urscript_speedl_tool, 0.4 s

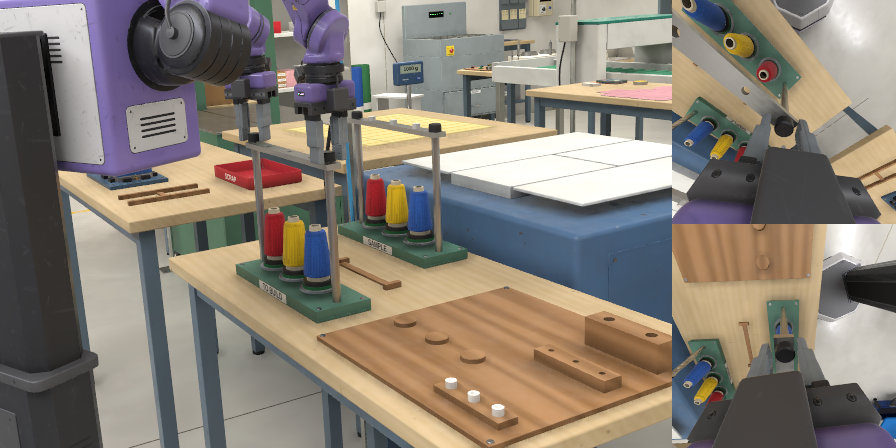R -28 257 1477, -1 100 -1, -79 -1 -61, 37. L -178 254 1749, 0 100 0, -89 0 46, 37. Base. Camera 534, -1 25 97, 100 6 0

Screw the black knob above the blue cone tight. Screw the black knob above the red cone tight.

speedl(in_tool([0.000, -0.001, 0.000, 0.00, 0.00, -1.64]), a=5) # right
rq_move(155) # right
speedl(in_tool([0.000, 0.000, 0.000, 0.00, 0.00, -1.44]), a=5) # left
rq_move(156) # left
set_base([0.000, 0.000, 0.000])
